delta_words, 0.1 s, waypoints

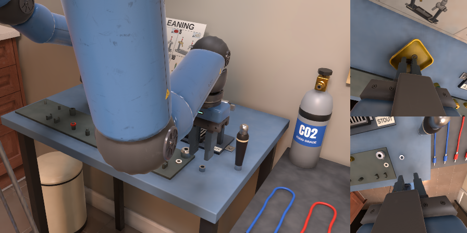R 78 433 674, 0 100 0, 85 0 -53, 28. L -220 501 1053, 4 99 12, 93 0 -37, 15. Base. Camera 1360, 2 46 89, 100 -4 0

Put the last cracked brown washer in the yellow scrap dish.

R up 1 ccw 1 L right 0 cw 1 open 6 B500500500
